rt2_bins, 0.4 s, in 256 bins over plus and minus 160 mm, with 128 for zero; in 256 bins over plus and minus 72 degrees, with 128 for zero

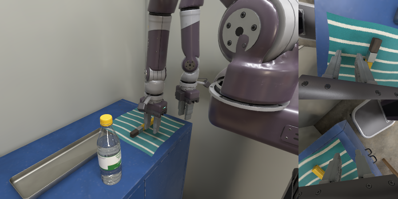R 306 -92 73, 0 0 -100, -92 39 0, 33. L 371 56 56, 4 0 -100, 100 1 4, 33. Base. Camera 17 538 456, 55 -72 -42, -79 -61 2

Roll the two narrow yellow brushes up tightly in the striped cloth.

0 137 132 111 127 128 155 166 92 154 114 128 132 128 166 128 128 128
